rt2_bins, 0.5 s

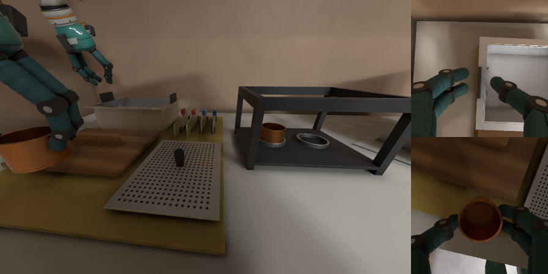R 382 170 103, 18 1 -98, 4 -100 0, 48, tips 0 -33 145, 12 32 146, -12 32 146. L 747 234 154, 41 -12 -91, -30 -96 0, 28, tips 0 23 145, 12 -22 146, -12 -22 146. Base. Camera 191 -17 177, 89 -17 -43, -19 -98 0

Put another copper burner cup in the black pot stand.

0 136 57 157 129 129 58 188 128 128 128 128 128 128 128 128 128 128 128 128 128 128 128 198 128 128 128 128 128 128 128 128 128 128 128 128
